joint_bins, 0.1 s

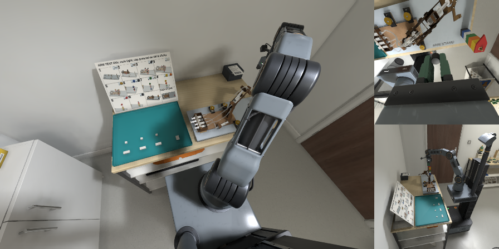R joints 45 26 75 0 78 -44, 417 -362 275, 0 0 -100, -2 -100 0, 17. Torso joints 466. Base. Camera 8 145 682, 54 -17 -82, -30 -95 0

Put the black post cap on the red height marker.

137 138 116 128 130 119 0 128 128 128 128
